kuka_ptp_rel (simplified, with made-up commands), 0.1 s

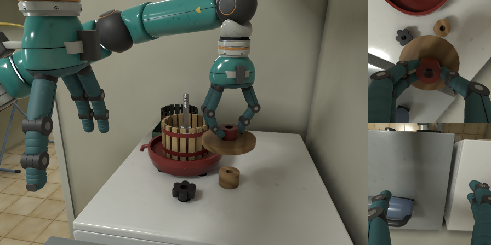R joints 147 56 -82 97 124 -98 -16, 435 -62 251, 0 0 -100, 0 100 0, 126, tips 0 -75 146, 12 74 147, -12 74 147. L joints 136 50 -95 52 -66 97 49, 641 188 183, 0 0 -100, 95 32 0, 28, tips 0 23 144, 12 -24 147, -12 -22 146. Torso joints 384. Base. Camera 605 -362 394, -10 93 -34, 99 10 0

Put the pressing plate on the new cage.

R: PTP_REL {A1 -0.14, A2 0.02, A3 -0.04, A4 0.10, A5 -0.04, A6 0.12, A7 0.00}
L: PTP_REL {A1 1.87, A2 2.50, A3 -1.37, A4 1.67, A5 1.09, A6 0.95, A7 -0.66}
L: GRIP(13.3)
